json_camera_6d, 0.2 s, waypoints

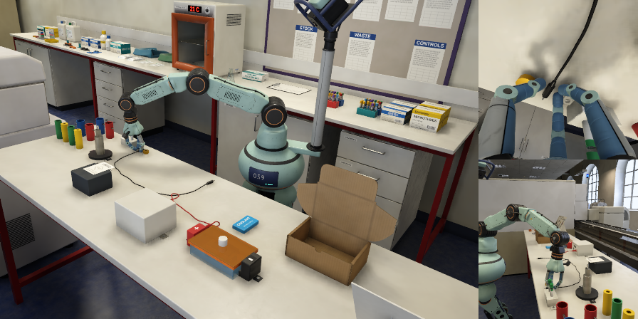R -511 -60 1953, 3 83 55, -75 -35 56, 16, tips 0 -31 147, 7 4 147, -8 4 147. Base. Camera 1697, 5 -91 -41
{"arm": {"position": [-0.511, -0.060, 1.953], "rotation": [-0.661, 0.431, -0.615, -0.750, -0.345, 0.564], "gripper": 0.016, "thumb": [0.000, -0.031, 0.147], "index": [0.007, 0.004, 0.147], "middle": [-0.008, 0.004, 0.147]}, "base": [0.000, 0.000, 0.000]}

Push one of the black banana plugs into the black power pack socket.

{"arm": {"position": [-0.510, -0.054, 1.959], "rotation": [-0.661, 0.430, -0.615, -0.750, -0.347, 0.563], "gripper": 0.015, "thumb": [0.000, -0.030, 0.147], "index": [0.007, 0.004, 0.147], "middle": [-0.007, 0.004, 0.147]}, "base": [0.000, 0.000, 0.000]}
